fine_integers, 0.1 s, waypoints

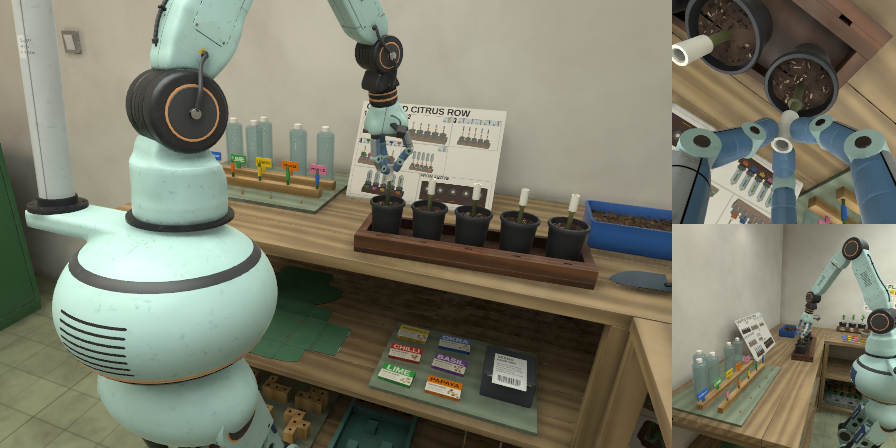R 414 -226 184, 23 -10 -97, -10 99 -12, 11, tips 0 -13 146, 12 7 146, -12 7 146. Base. Camera -594 -481 474, 86 33 -39, 36 -93 2
41404,-22629,18434,-1660,29072,-1636,1101,0,-1330,14610,1177,690,14610,-1182,668,14584,0,0,0

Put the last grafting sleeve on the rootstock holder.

41404,-22629,17234,-1789,29071,-1574,0,0,-773,14345,353,235,14248,-484,246,14211,21,13,2
